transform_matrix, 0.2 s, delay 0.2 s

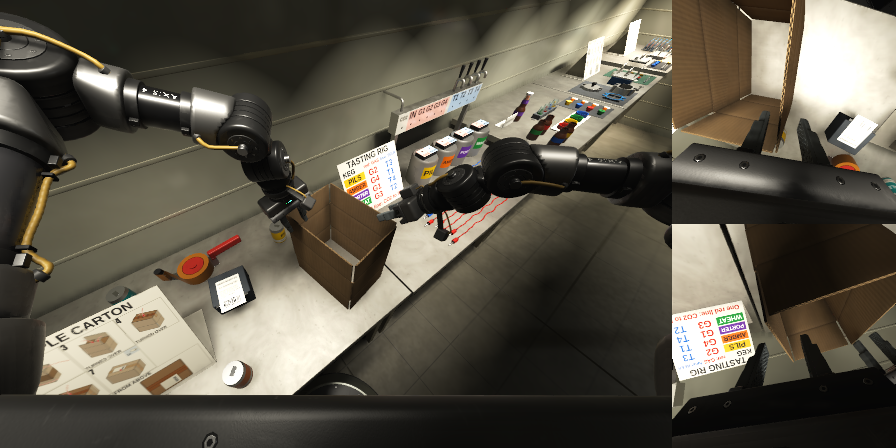R 545 -141 336, 40 52 -75, -71 70 11, 45. L 519 107 326, 11 -13 -99, -65 74 -17, 40. Base. Head 0 50. Camera 126 0 785, 64 0 -77, 0 -100 0
right matrix: -0.578 -0.711 0.400 0.545 -0.492 0.695 0.524 -0.141 -0.651 0.106 -0.752 0.336; gripper: 0.045
left matrix: -0.756 -0.646 0.106 0.519 -0.655 0.743 -0.134 0.107 0.008 -0.171 -0.985 0.326; gripper: 0.040
base: 0.000 0.000 0.000
head: 0.001 0.873

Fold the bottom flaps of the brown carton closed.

right matrix: -0.064 -0.967 0.247 0.518 -0.882 0.171 0.440 -0.125 -0.467 -0.189 -0.863 0.359; gripper: 0.107
left matrix: -0.444 -0.896 0.003 0.555 -0.892 0.442 -0.100 0.098 0.088 -0.047 -0.995 0.342; gripper: 0.060
head: -0.001 0.873
